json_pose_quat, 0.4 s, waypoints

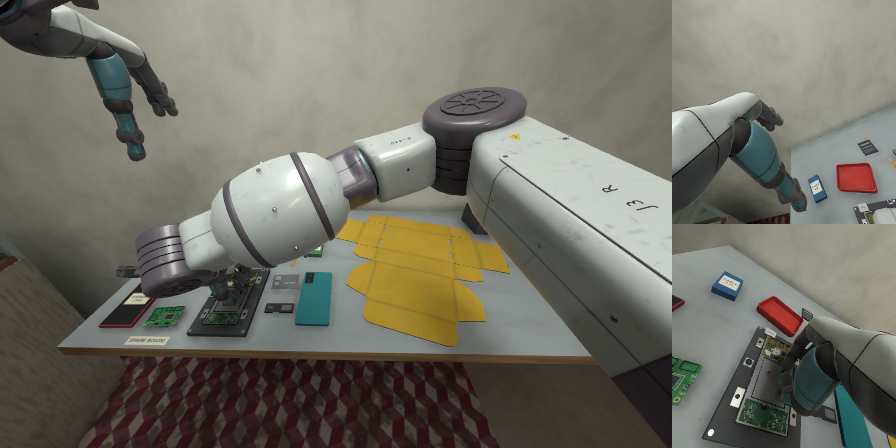R 670 166 826, 6 -1 -100, 96 -26 6, 0, tips 24 45 134, 27 69 135, 9 55 81. L 731 247 1190, 35 2 -94, -94 0 -35, 119, tips 22 14 152, 30 -130 154, 6 -130 154. Base. Camera 267 -12 1249, 84 -12 -52, -14 -99 0
{"right": {"position": [0.670, 0.166, 0.826], "rotation": [0.023, 0.795, 0.606, 0.021], "gripper": 0.000, "thumb": [0.024, 0.045, 0.134], "index": [0.027, 0.069, 0.135], "middle": [0.009, 0.055, 0.081]}, "left": {"position": [0.731, 0.247, 1.190], "rotation": [0.132, -0.696, 0.696, -0.116], "gripper": 0.119, "thumb": [0.022, 0.014, 0.152], "index": [0.030, -0.130, 0.154], "middle": [0.006, -0.130, 0.154]}, "base": [0.000, 0.000, 0.000]}

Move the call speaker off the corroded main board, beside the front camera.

{"right": {"position": [0.666, 0.167, 0.818], "rotation": [0.026, 0.795, 0.606, 0.018], "thumb": [0.024, 0.049, 0.132], "index": [0.028, 0.066, 0.134], "middle": [0.009, 0.055, 0.082]}}
